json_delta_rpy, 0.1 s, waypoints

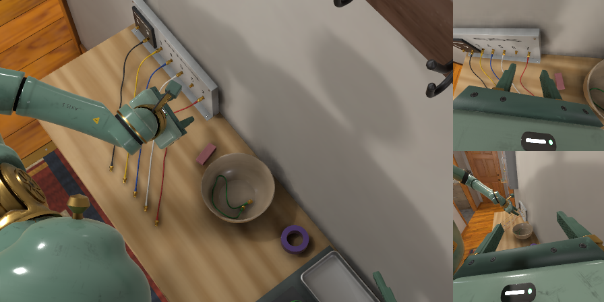R 377 -107 321, 29 95 -7, 94 -27 21, 110. L 421 406 108, 65 26 -72, 0 -94 -33, 50. Camera 100 -198 1344, 25 34 -91, 80 -60 -1

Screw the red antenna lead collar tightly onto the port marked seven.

{"done": true}
